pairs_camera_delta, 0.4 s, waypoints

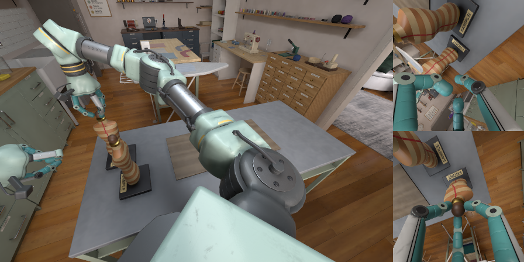R -378 -71 554, -1 74 67, -81 -40 43, 26, tips 0 -22 146, 18 10 146, -18 9 146. L -420 92 429, 10 14 98, -13 98 -13, 9, tips 0 0 147, 17 -9 108, -16 -10 108. Base. Head -59 42. Camera 602, 0 -74 -67

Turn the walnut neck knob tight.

R: position x=+2 y=+1 z=-2 rotation rx=+0.5 ry=-19.6 rz=-18.5 grip=+1 thumb thumb_x=+0 thumb_y=-1 thumb_z=+0 index index_x=+1 index_y=+1 index_z=+0 middle middle_x=-1 middle_y=+0 middle_z=+0 | L: position x=+0 y=+0 z=+0 rotation rx=+0.0 ry=+0.1 rz=-0.1 grip=+1 thumb thumb_x=+0 thumb_y=+0 thumb_z=+0 index index_x=+0 index_y=+0 index_z=+0 middle middle_x=+0 middle_y=+0 middle_z=+0 | base forward=+0 left=+0 turn_left=+0.0
